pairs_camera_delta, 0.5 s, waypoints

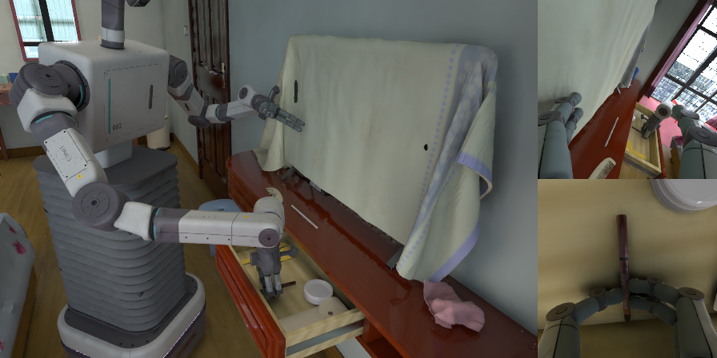R -5 304 950, -2 92 40, 36 37 -85, 3, tips 0 -12 127, 12 9 129, -12 9 129. L 54 -195 1177, 53 50 -68, -72 -15 -68, 124, tips 0 72 146, 12 -70 147, -12 -70 147. Camera 656, 2 -92 -40

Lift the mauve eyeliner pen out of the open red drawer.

R: position x=+1 y=-69 z=-30 rotation rx=+0.1 ry=+0.0 rz=+0.1 grip=-3 thumb thumb_x=+0 thumb_y=+8 thumb_z=-3 index index_x=+0 index_y=-7 index_z=-3 middle middle_x=+0 middle_y=-7 middle_z=-3 | L: position x=-12 y=+40 z=-44 rotation rx=+1.7 ry=-1.8 rz=+4.2 grip=-36 thumb thumb_x=+0 thumb_y=-15 thumb_z=+0 index index_x=+0 index_y=+22 index_z=+0 middle middle_x=+0 middle_y=+22 middle_z=+0
